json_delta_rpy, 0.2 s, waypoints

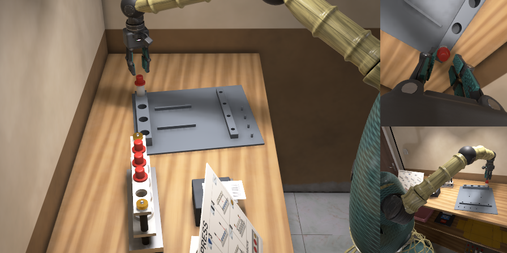R 989 -335 162, 0 1 -100, 72 70 0, 38. Base. Camera 200 1129 1088, 31 -75 -59, -93 -37 -2

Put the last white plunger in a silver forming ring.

{"arm": {"position": {"x": -0.6, "y": -0.2, "z": -28.6}, "rotation": {"roll": 0.0, "pitch": 0.1, "yaw": 0.0}, "grip": 0.33}}
